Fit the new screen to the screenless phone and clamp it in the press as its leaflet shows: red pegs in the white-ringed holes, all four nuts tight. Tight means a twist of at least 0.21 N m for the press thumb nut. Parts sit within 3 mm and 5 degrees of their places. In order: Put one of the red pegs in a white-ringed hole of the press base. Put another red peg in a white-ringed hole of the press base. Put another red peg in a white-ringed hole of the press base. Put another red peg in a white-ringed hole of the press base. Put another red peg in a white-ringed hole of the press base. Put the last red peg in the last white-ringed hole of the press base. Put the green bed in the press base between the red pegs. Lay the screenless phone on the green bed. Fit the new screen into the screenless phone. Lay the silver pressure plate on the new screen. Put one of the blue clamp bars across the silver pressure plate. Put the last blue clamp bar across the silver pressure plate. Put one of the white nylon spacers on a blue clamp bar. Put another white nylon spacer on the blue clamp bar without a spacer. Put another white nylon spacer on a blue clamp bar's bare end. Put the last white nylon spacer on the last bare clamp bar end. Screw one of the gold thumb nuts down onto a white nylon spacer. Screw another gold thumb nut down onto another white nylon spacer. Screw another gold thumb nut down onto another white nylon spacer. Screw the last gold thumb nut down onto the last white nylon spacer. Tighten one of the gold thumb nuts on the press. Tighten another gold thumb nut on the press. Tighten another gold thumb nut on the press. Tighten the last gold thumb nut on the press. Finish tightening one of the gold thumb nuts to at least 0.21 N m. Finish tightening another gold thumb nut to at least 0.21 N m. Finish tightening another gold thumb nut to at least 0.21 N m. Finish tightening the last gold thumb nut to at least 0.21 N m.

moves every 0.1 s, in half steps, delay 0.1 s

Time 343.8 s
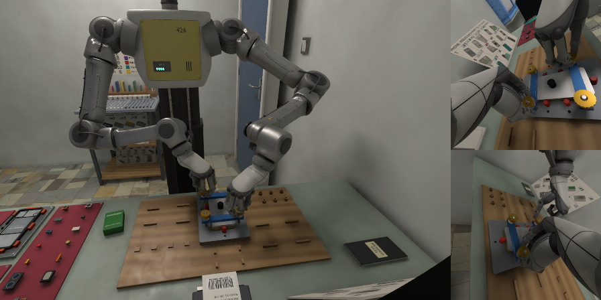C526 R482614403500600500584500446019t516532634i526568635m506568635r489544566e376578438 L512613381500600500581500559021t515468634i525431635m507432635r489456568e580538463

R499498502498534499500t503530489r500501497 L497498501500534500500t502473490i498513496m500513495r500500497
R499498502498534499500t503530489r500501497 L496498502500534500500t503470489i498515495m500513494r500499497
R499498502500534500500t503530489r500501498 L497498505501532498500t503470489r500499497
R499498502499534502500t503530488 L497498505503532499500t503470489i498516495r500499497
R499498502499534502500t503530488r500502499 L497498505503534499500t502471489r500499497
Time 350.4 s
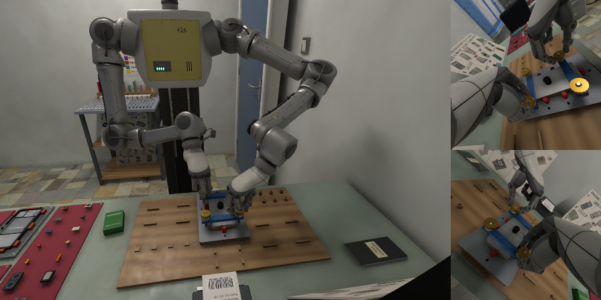C526 R482614403500600500534500406027t515528634i526572635m507572635r489543570e393587457 L513613380500600499592500539019t516467634i525430636m505434634r489456562e581527455

L497498505500534500500t502472489r500499499e484494473
L496498507500534500500t502472489r500498499
Rt500502500 L496498507501534498500t502472489
L497498505501526498500t502472489
Lt501475491i498515495m500509496
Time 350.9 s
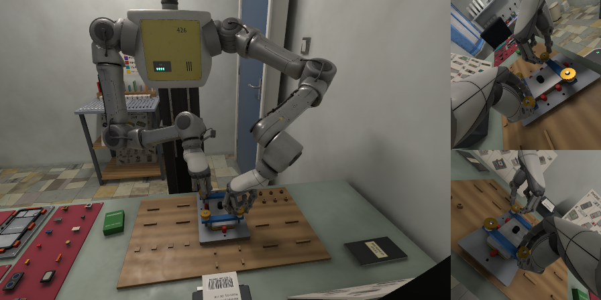C526 R482614403500600500534500406027t515529634i526572635m507572635r489543570e393587457 L513613380500600499600500510020t516467634i526430636m506433634r489453560e577526449

L497498505503508499500t500488497i499507498m500504499
L497498505503510499500t500501500i500501500m500499500
L496498507500512500500i500499500
L497498505500510500500m500498500
L501498503501506498500t500499500i500498500m500499500
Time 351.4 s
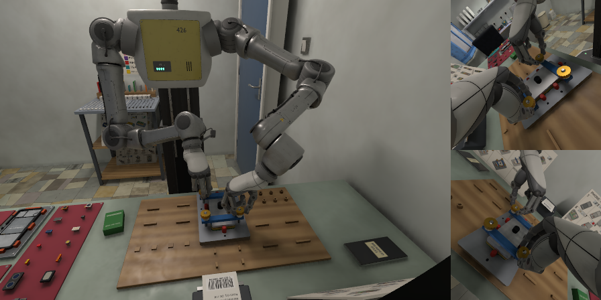C526 R482614403500600500534500406027t515529634i526572635m507572635r489543570e393587457 L512613380500600500600500499023t515470634i526430636m506432635r489453560e575527447

L499498502t500500499i500498500m500499500
Lm500499500
hold
Ri500501500 Lt500501500i500499500m500498500
R499486502500496500500t500497499i500504500m499504500 L499486502500496500500t499504500i500496500m500495500r500502503
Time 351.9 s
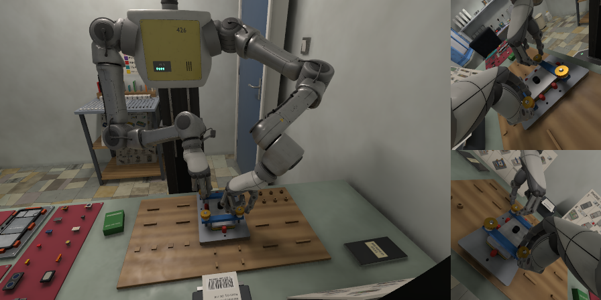C526 R482614403500600500534500406026t515529634i526572635m507572635r489543570e393587457 L512613381500600500600500496027t515471633i526427636m506429635r489453560e575527446

R497470501500490500500t499496499i500505500 L499470502500490500500m501495500r500501505
R495466492498484499500t499496499r500500501 L501464510498482499500t499503501r500501506
R494472484500478500500t500498500 L502472520498478499500r500501506
R491482470500472500500m500501500e466476438 L505484537500472500500m500499501r500501505
R489490455500466500500t500500501e454468423 L509494549500466500500m500499500r500502504
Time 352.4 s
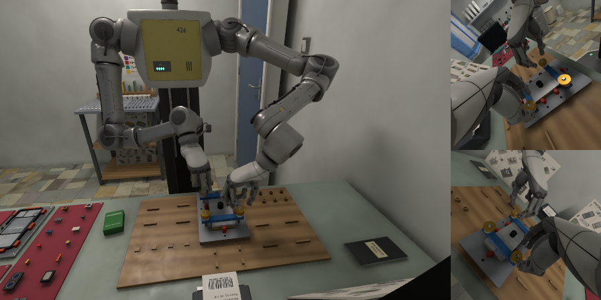C526 R482607401500600500546500411035t514525634i526577635m506576635r489543571e391585453 L513607383501600500599499510035t514475634i526424636m507424635r489455568e579523450

R489496446500462500500 L507498556500462500500r500501503
R493498444500460500500 L500500559499460502500
R504498446501460498500 L491500558499462502500
R513498446501462498500 L481500559500462500500
R520498446499462497500 L473500557500462500500
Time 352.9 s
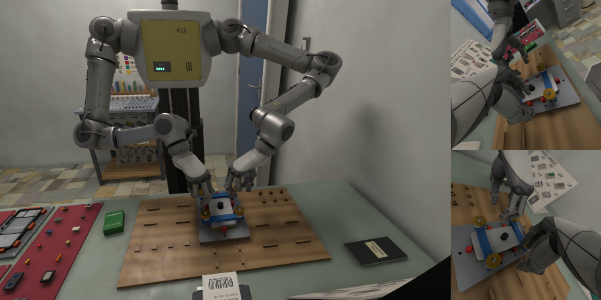C526 R481607387499600500574501433035t514525634i526577635m506577635r489543571e382576434 L513607398501600500590499544036t514475634i526424636m507423635r489456571e589522466

R523498448499464497500 L469502552499464502500
R519502462501470498500 L475506539499470502500
R511508479501476498500 L484510525500476500500
R504516490499482497500 L492516512498480499500
R499520497499484497500t500501500m500499500 L494522506498482499500t500498500i500502500
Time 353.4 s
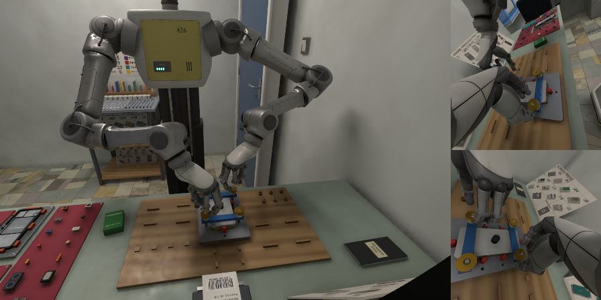C526 R486609377499600500590501456035t514525634i526577635m506577635r489543571e383566421 L508608408500600501574500567036t514475634i526424636m507423635r489456571e589535481

R497520501500488500500t500502500 L496522502500488500500i500501500
R497520501t501507499i500498500m500497499r500500499 L499520502t501494499i500503499m500502500r500500499
R499514502t500501500i500499500m500498500r500501500 L499514502t500499500i500501500r500501500
Rt500503499r500501500
Rt500498500i500499500r500500501
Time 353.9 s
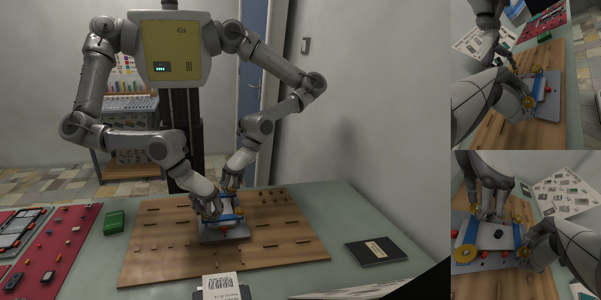C526 R486614376499600500593501462030t515529634i526575635m506574635r489544571e382565420 L508614408500600501569500572030t515472634i526426635m507425635r489457571e587542485

Rt500499500i500500501 Lt500499500i500501500
Rt500500501i500497500m500498500 Lt500499500r500499500
Rt500503500i500499500r500500499 Lt500495499i499503499m500502500r500499499
Rt500500501i500498500m501500500 Lt500499500i500502500r500499500
Rt500500499i500499500m500499500 Lt500498500m500501500
Rt500500499 Lt500494499i500503500m500501500r500500498
Rt500501500i500499500m500499500r500500501 Lm500502499r500500497
Lt500495499m500502500r500500497
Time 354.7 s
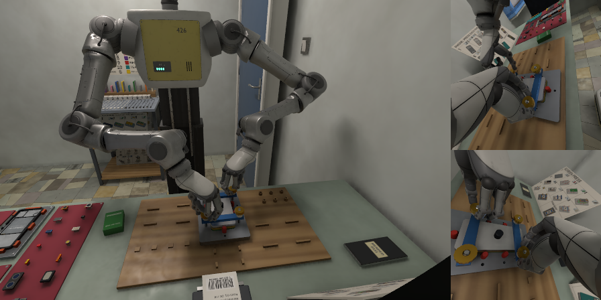C526 R486613376499600500593500462027t515529634i526573636m507572635r489544571e382566420 L508614408500600500569500572025t515469634i526429635m507427635r489456570e586542485

L497498501t500497499m500501500r500500497
Lt500498500i500501500m500499501
Lm500499500
Rt501503500i500497500m500498500 L497498501498498499500t500494499i500502500m500501500r500500501
R499498502498496499500t501506500i500494500m500495500 Lt501484496i499507498m500506498r500499500
Rt500501500i500494500 L497498501500496500500t503473491i498513496m499511496r500499498
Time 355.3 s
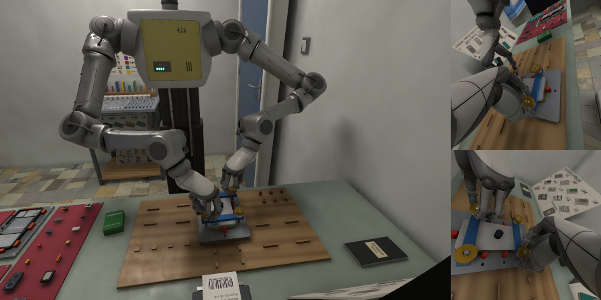C526 R486613376500600500593500463025t515530635i526571636m507571635r489544572e382566420 L508614408500600500569500573024t515469634i526429636m507428635r489456567e586542486

R499498502501498498500t500504499i500498499m500499499 Lt503470488i498515495m499512495
Rt502516495i499493497m500495497r500500498 Lt503469488i498516495m499512495r500499497
Rt503528490i498488496m499490495r500500497 Lt503469488r500499497
R497498501500504500500t504534487i497485495m499486494r500500497 L494498501500504500500t503470488m500510496
R499498502500516500500t504532488r500500497 L494498501500516500500t503469488r500499497
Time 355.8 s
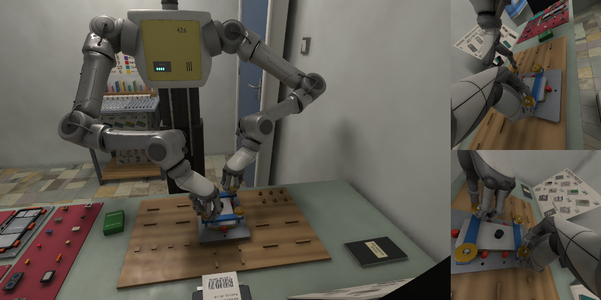C526 R486614376500600500593500464021t515532634i526569635m507569634r489544569e382565420 L508614408500600500568500573020t516467634i527431635m506432634r489454563e586543486

R499496502498528499500t503531488i497484495r500500497 L494498501500528500500t503469488
R499496502498532499500t503531488r500500497 L494498501500534500500t503469488m501509497
R499498502500534500500t503532487m500488495r500500497 L494498501500534500500t503469488
R499498502500534500500t503532488r500501497 L496498502500534500500t503469488i497517494m501508497
R497498501497534501500t503532487r500501497 L495498504502534501500t503469488e504444446
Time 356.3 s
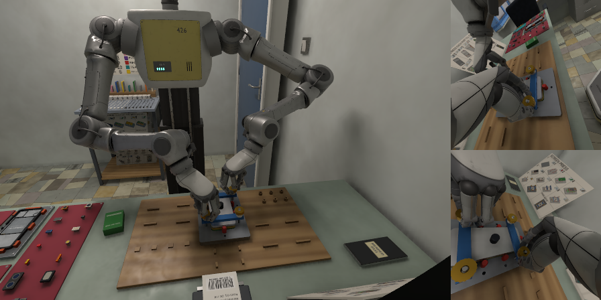C526 R486614376500600501581500442019t516532634i526567635m507568634r489544565e385571426 L508614408501600500584500554019t516467634i527430635m506433634r489453560e589534478

R497498501497534501500t503532488r500501497 L496498502502534501500t503470487
R498498499500534500500t503531488e527514522 L496498502500534500500t503470488i497516495
R498498499500534500500t503531488r500501498 L496496502500534500500t503470488
R497498501499530502500t503532488i497486495 L496498502502530501500t502470488
R497498501499518502500t503532487r500502499 L495498504503520499500t502470488
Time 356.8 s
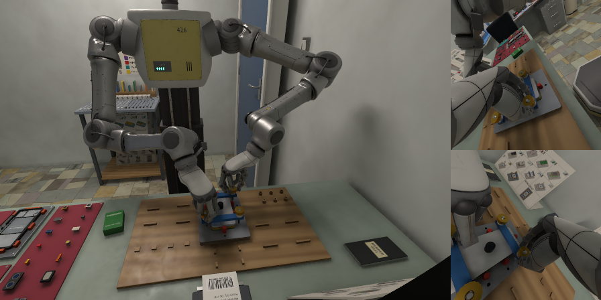C526 R487614376500600500560500420019t515532634i526567635m507568634r489545561e391576433 L508614407500600499596500527019t516466634i526430636m506433634r489453560e589522466

R497498501498508499500t502521493i498491497m499492497r500501500 L494498506501510498500t501480493i498512496m500505498
R497498501498508499500t500505499i500498500m500498500r500499500 L493498507501510498500t500495499i499503499m500501500
R497498501500512500500t500499500i500501500m500501500r500499501 L495496508500512500500t500501500i500499500m500499500
R497498501500512500500 L496498507502512501500m500498500
R499498502499508502500t500500499i500501500 L497498505503510499500t500500499i500499500
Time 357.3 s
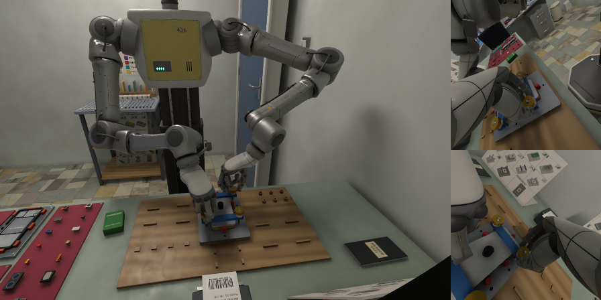C526 R486614376501600500552500414023t515530635i526569636m507569635r489546561e394577436 L508614407500600499599500517023t515469634i526428636m506432634r489453560e588518461

Ri500501500m500501500 Li500499500m500499500
R499498502500502500500t500498500i500502500m500503500 Lt500500499i500498500m500498500
hold
Rm500501500 Lm500499499
R496498502500488500500i500501500r500499502 L496500502498488499500
